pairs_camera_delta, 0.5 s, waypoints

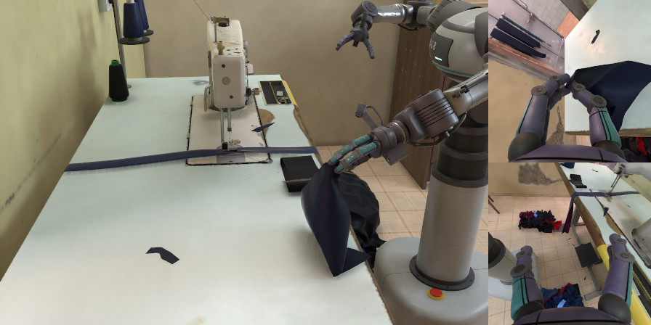R 314 -316 1435, -29 76 -58, -95 -31 6, 83, tips 0 -50 96, 8 49 97, -8 49 97. L 139 4 746, -87 45 -20, 4 47 88, 0, tips 0 3 97, 8 -5 98, -8 -2 97. Camera 1232, -1 -90 -43

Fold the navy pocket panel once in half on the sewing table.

R: position x=+0 y=+0 z=+0 | L: position x=-5 y=-2 z=+5 rotation rx=-1.5 ry=+0.7 rz=-0.8 thumb thumb_x=+0 thumb_y=-7 thumb_z=-3 index index_x=+0 index_y=+6 index_z=-3 middle middle_x=+0 middle_y=+4 middle_z=-2
